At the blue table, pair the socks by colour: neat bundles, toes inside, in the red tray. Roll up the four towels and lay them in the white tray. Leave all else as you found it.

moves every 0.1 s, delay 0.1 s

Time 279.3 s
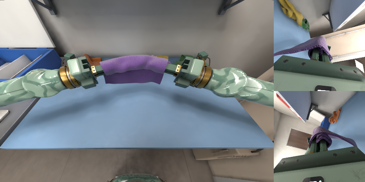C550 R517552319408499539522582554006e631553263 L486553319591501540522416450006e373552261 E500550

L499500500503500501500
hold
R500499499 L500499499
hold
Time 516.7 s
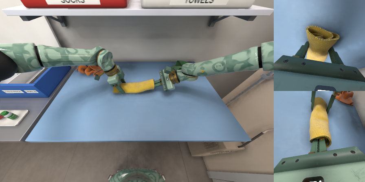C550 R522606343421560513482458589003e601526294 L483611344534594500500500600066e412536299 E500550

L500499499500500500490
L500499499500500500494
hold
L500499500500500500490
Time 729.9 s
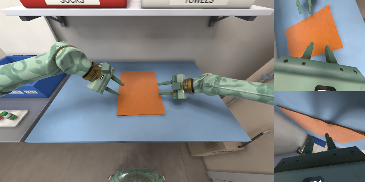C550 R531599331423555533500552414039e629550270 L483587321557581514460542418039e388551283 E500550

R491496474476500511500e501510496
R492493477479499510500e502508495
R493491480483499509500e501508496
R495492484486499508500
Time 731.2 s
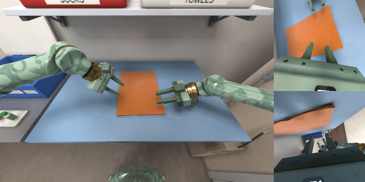C550 R526595314410544504495500400039e630556266 L483587321557581514460542419039e388551283 E500550

L502499496498500498500e499497499
L504499493496500497500e499497499
L506497489494501495500e499499499
L508496486492501494500e499501499
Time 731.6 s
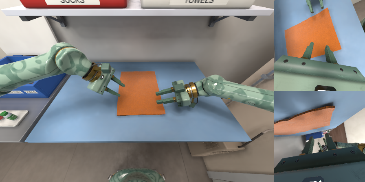C550 R526595314410544504495500400039e630557266 L485587319560580511462540417039e387551283 E500550

L510495484490500492500e500501499
L512493482488500490500e499502498
L513490480486500489500e498502498
L513487480484499488500e498502498
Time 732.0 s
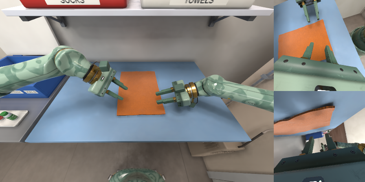C550 R526595314410544504495500400039e630557266 L488585313568574500465533412039e387551282 E500550

L514483480482498486500e498503497
L515480480480497485500e498503497
L514476482478496484500e498502497
L513473486476495484500e498503497
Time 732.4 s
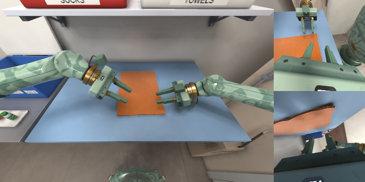C550 R526595314410544504495500400039e630556266 L495577304582555484474512404039e386552281 E500550

L512471491475494484500e498503497
L511469496473492483500e497504496
L508468501471490483500e496505495
L506469508470488484500e496504495
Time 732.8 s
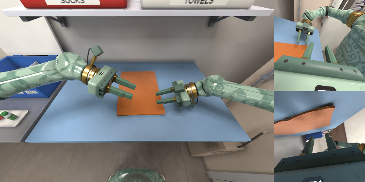C550 R526595314410544504495500400039e630557266 L500565301594526478483480403039e385553280 E500550

L504471514469487485500e497504496
L501474520467486486500e496504495
L497480526465485487500e496504495
L494486531464485488500e497504495
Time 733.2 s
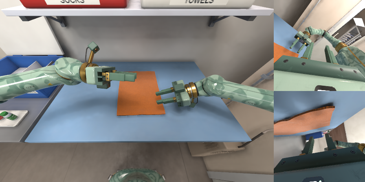C550 R526595314410544504495500400039e630557266 L501553308600498492493440421039e384554278 E500550

L493494533464485490500e497505495
L491502534463484492500e497505495
L489510533462485494500e496505494
L487518531462486495500e496504494
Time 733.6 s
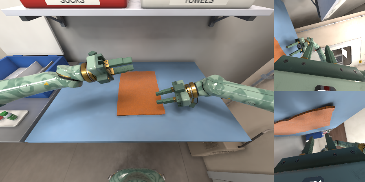C550 R526595314410544504495500400039e630557266 L499552320598488515496411455039e382555276 E500550

L487524527462487496500e497503495
L488530521462488498500e497504495
L488534515462490499500
L488536509462491499500
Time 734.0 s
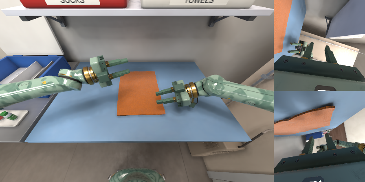C550 R526595314410544504495500400039e630557266 L493564332592501540494401516039e381556274 E500550

L489537503464493500500e497504495
L491536496465495500500e498503496
L493534490466496500500
L494531487468497500500
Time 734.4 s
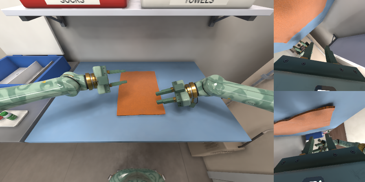C550 R526595314410544504495500400039e630556266 L489579333588522542489423563039e380557272 E500550

L495527484470498500500e497501496
L496523482472499499500
L498520479474500499500
L499515479477500499500
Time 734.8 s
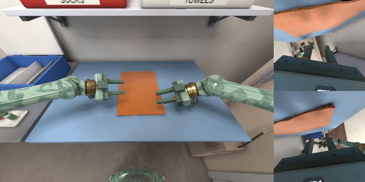C550 R526595314410544504495500400039e630557266 L487589326587537533487453587039e379558270 E500550

L499511480479501499500
L499509482482501498500
L500507484485501498500
L500504486487501499500
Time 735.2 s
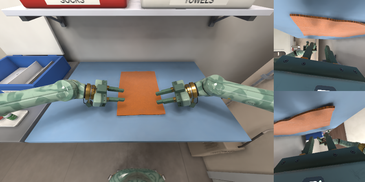C550 R526595314410544504495500400039e630557266 L486595318588543520486482597039e378559269 E500550

L500502489490501499500
L500501492493501499500
L500501494495501499500
hold
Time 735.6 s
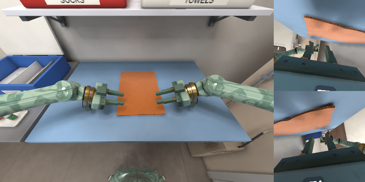C550 R526595314410544504495500400039e630557266 L486596313589544512487498599039e378559268 E500550

hold
hold
hold
R500506500500500500512 L501506500500500500512
R499513500500501500524 L501512500500500501524
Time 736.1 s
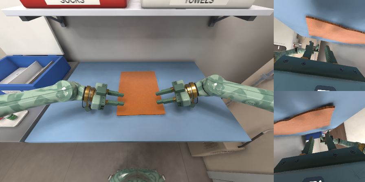C550 R526595314410544504495500400039e630557266 L486597313589544511488500599039e378559268 E500550

R499516499 L500515500e502504502
R499516499500500500513 L500514499501500500536e502504501
R500516499 L501514499
R500516499 L501515499
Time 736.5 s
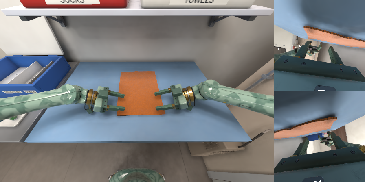C550 R526601314410544505494500400076e629559267 L487602313589544511488500599065e378561269 E500550

R500516499 L500515500
R500515500 L500514500
R500510500 L500509500
hold
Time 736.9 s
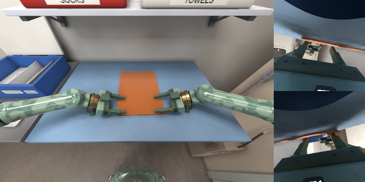C550 R526609314410544505495500400076e628563267 L487609313589544511488499599075e380565269 E500550

R500500499
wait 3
L499500499
R500501500 L499501499
L500502500
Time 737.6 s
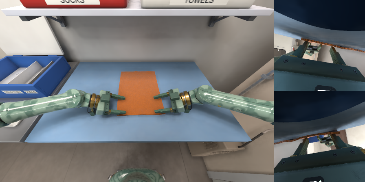C550 R526609314410544505494500400076e628564267 L487609313589544511488499599075e380566268 E500550

R500501499 L501502500
L500502500
R500502500 L500502500
hold
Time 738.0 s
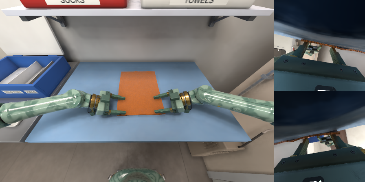C550 R526609314410544505494500400076e627564267 L487610313589544511488500599075e380566269 E500550

hold
R500501500500500500491 L500502500500500501492
R500502501 L500502501
R500502502500500499493 L500502502500500501490
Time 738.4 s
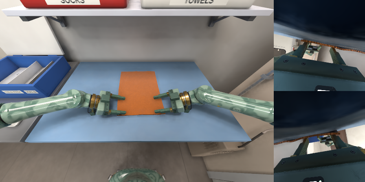C550 R526609314410543505495500400066e627564267 L487610313589544511488500599075e380566269 E500550

R500501503 L500502503500500500492
R500502503500500499492 L499502503500500500490
R501502503 L499502503501500501492
R501501502500501500492 L499502503501500501490
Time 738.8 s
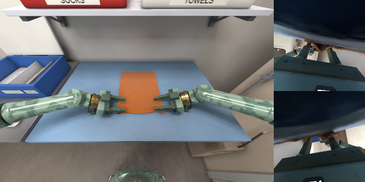C550 R526609315410544505495500400052e627564268 L487610314589543511488500599055e380567269 E500550

R500502503 L499502503
R500502503500500499492 L499503503500500501490
R500501503
R501502503500500499492 L499502503500500501492
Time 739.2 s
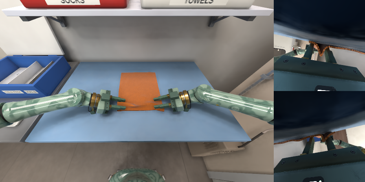C550 R526609316410543505494500400036e627564268 L487610315589544511488500599036e381567269 E500550

R501502503 L499502503
R501502503500500500492 L499503503500500501492
R501502503 L499503503
R501501502500500499490 L499502503500500501490
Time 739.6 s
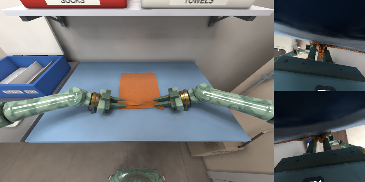C550 R526609317410543505495500400020e626565268 L487610316589544510489500599020e381567270 E500550

R501502502500501499490 L499503502500500501490
R501502501500501499494 L498503501500500500495
R501502500500500499494 L498502500500499501495
hold
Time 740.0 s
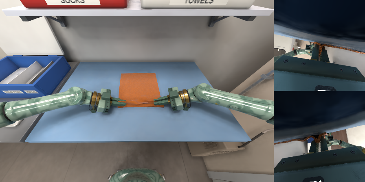C550 R526609318410543505494500400008e626565268 L487610316590543510489500599006e381567270 E500550

L499503500500500501500
hold
hold
hold
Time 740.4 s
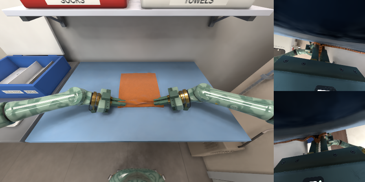C550 R526609317410543505495500400008e626565269 L487610316590543511488499599006e381567270 E500550

L498502500
hold
hold
L499503500
R501501501
hold
R501502500
R501502500 L498502500
hold
hold
L499503500
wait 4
L499502500
hold
hold
L498503500
hold
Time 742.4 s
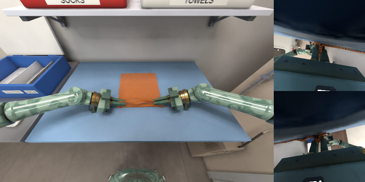C550 R526609317410543505495500400008e626565269 L487610316589543511488499599006e381567270 E500550

hold
hold
L499502500
hold
L499503500
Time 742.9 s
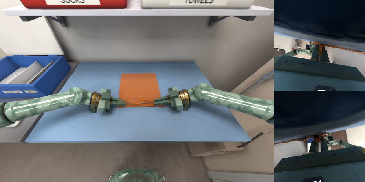C550 R526609318410543505495500400008e626565269 L487610316589543511488499599006e381567270 E500550

hold
hold
hold
hold
L498502500
hold
L499503500
hold
hold
hold
hold
hold
L499502500
hold
hold
L499503500
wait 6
R501493500500500500500 L498493500499500500500
R501483500500501501500 L498483500499499499500
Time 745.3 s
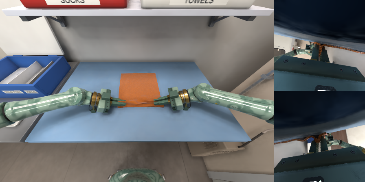C550 R526609317410543505495500400008e626565269 L487610316590543511488500599006e381567270 E500550

R500472501502503503500 L498471501501498497500
R499465501503505506500 L498464501503496495500
R498460502504506508500 L497460501504494493500
R498458502505507508500 L497458502506494492500
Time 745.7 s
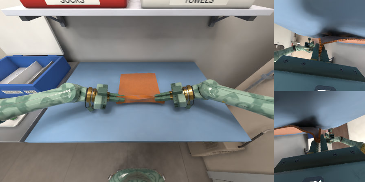C550 R525597318408538510490502401008e628562266 L486598317591538515484498599006e379563268 E500550

R497457502507508508500 L497458503507494492500
R497459503508508509500 L497459503508494492500
R497462503510508508500 L497462503510493493500
R497465503511507507500 L497464504512493493500
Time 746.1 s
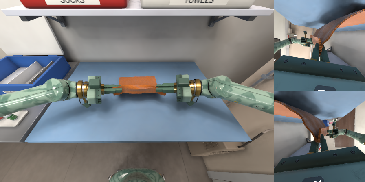C550 R524580319406525524478510403008e632558262 L485580318593525527474490596006e375559264 E500550

R497466502512507507500 L497466503512494494500
R497469502512507506500 L497470503512494495500
R497473502513507505500 L498473503513494496500
R497476502514506503500 L498476502514495497500
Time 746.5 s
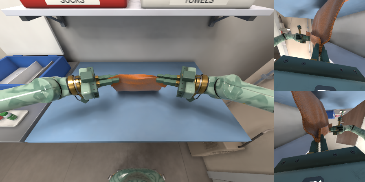C550 R523567320408512537467524409008e633556260 L484567320591512539465476590006e373555261 E500550

R497480502515506501500 L498480502514496499500
R497484502515505499500 L498484502515496501500
R498489501515504497500 L498489502515496503500
R499493501516503495500 L498493501516497505500
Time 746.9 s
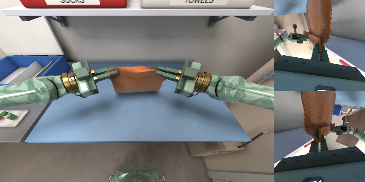C550 R522559322411502545460543419008e633552261 L483559321589503546459458581006e372547261 E500550

R499496500517502493500 L499496501516498507500
R499499499518501491500 L500499500518499509500
R500500499525500487500 L500500499525500514500
R500500500532500483500 L500500499532500518500
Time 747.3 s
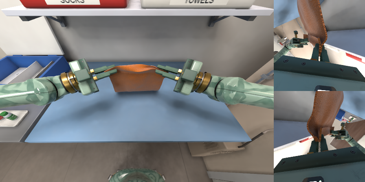C550 R521558322412500547465566434008e633548262 L483558321588501548464434566006e372544262 E500550

R500499500536500481500 L500499500536499520500
R500499499537500480500 L500499500536499520500
R500500499536500480500 L500500500536500520500
R500499499536500480500 L500500499537500520500
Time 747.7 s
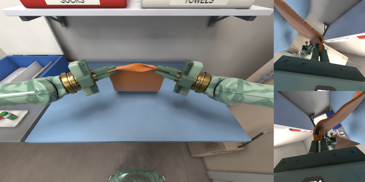C550 R521558322412500547488597478008e633545263 L483558321587501549488403523006e372541262 E500550

R500499500537500480500 L499500499537500520500e501493501
R501499500537500481500 L499499499536500520500
R501500500537499481500 L500499500536500520500
R501500499537498481500 L500499500537501519500
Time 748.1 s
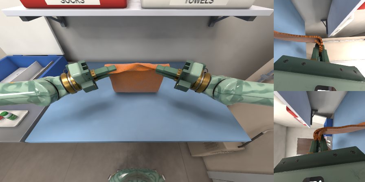C550 R521558322412499547516594531008e632543264 L483558321588500548517406470006e373539263 E500550

R500500500537498481500 L500499500537502519500
R500500500537498481500 L499500499537503519500
R500499499537498482500 L500499499537503519500e500498500
R501499499537498482500 L500499499537502518500
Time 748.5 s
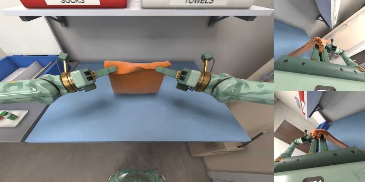C550 R521558322410499543535556575008e632543264 L483558322589499545536443426006e373539263 E500550

R501500500537498482500 L500499499537502517500
R501500500535498484500 L500500499534502516500
R500500500522498490500 L500500500522501510500e500498501
Re500496501 L500500499508500504500
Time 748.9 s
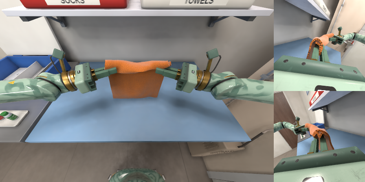C550 R521558322408499540540503592008e632543264 L483558322591499541541496409006e373539263 E500550

R501499499501500500500
L499499499
hold
hold
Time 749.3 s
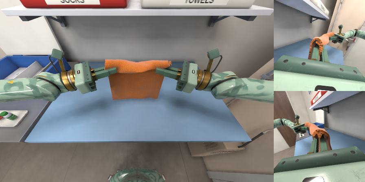C550 R521558322408499539539500592008e632542264 L483558321591499541541499409006e373538264 E500550

hold
hold
hold
hold
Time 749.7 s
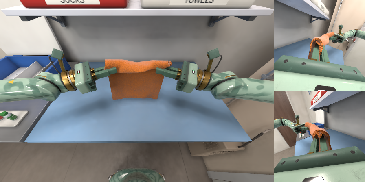C550 R521558322408499539539500592008e632542264 L483558321591499541541499409006e373538263 E500550

hold
hold
hold
hold
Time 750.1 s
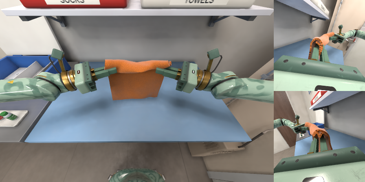C550 R521558322408499539539501592008e632542264 L483558321591499541541499409006e373538263 E500550

hold
hold
hold
hold
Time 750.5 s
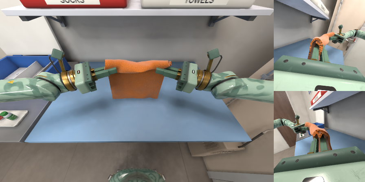C550 R521558322408499539539501592008e632542264 L483558321591499541541499409006e373538263 E500550

hold
hold
hold
hold
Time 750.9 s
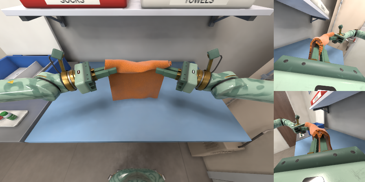C550 R521558322408499539539501592008e632542264 L483558321591499541541499409006e373538263 E500550

hold
hold
hold
hold
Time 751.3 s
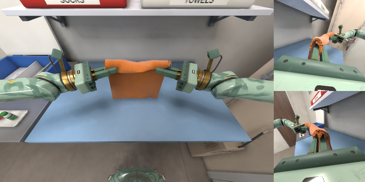C550 R521558322408499539539501592008e632542264 L483558321591499541541499409006e373538263 E500550

hold
hold
hold
hold
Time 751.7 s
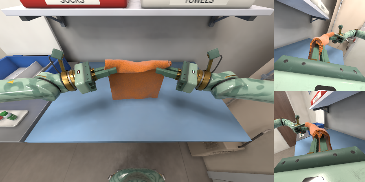C550 R521558322408499539539501592008e632542264 L483558321591499541541499409006e373538263 E500550

hold
hold
hold
hold
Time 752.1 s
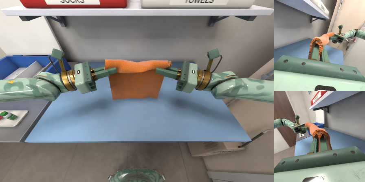C550 R521558322408499539539501592008e632542264 L483558321591499541541499409006e373538263 E500550

hold
hold
R499498499516499492500 L501498499516502507500
R498497499532499486500 L502498498532503514500
R498498500538498484500 L502498499538503517500
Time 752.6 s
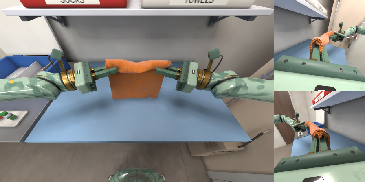C550 R521557322408500538538484591008e632542264 L483557321592499539539516409006e373538264 E500550

R499499500539498484500 L501499499539502516500
R500499499539498484500 L500499499539502515500
R500500499538498485500 L499500499539502515500e500501500
R501499499539499486500 L500499499538501515500
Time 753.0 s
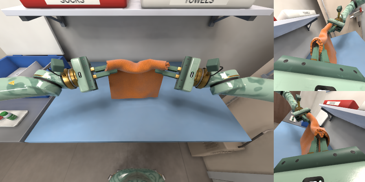C550 R520557322407500536525430567008e632544265 L483557321593500536526570433006e373539264 E500550

R501499499539499486500e500504499 L500499499538500514500
R500499499538500486500 L500500499539500514500
R500499500539500486500 L500500499539499514500
R500500500539500486500 L500500499539499514500
